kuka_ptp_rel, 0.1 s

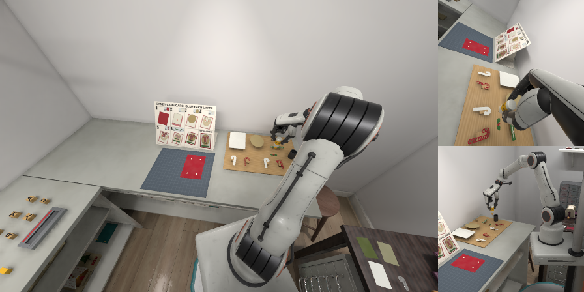R joints 54 24 92 16 84 -131, 489 -358 993, 1 1 -100, 80 60 1, 13, tips 22 42 176, 22 88 178, 9 64 89, -14 61 79, -31 59 72. Torso joints 498. Base. Camera 18 132 1566, 66 -20 -72, -29 -96 0

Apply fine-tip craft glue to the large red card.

PTP_REL {A1 1.52, A2 2.98, A3 -4.01, A4 -0.80, A5 0.66, A6 0.46}
GRIP(0.0)
